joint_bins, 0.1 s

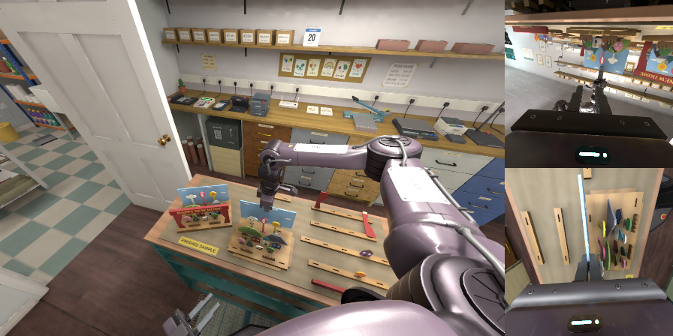R joints 84 47 -102 91 -74 -4 81, 486 -241 174, 1 0 -100, -80 60 -1, 3. L joints -38 19 -4 104 -55 25 167, 265 43 148, 43 -90 0, 90 43 -1, 22. Torso joints 895. Base. Head -22 42. Camera 119 -20 777, 69 -29 -66, -38 -93 0

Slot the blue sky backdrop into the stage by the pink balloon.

128 127 126 127 130 128 130 1 128 128 128 127 128 128 128 52 129 128 128 128 128 128
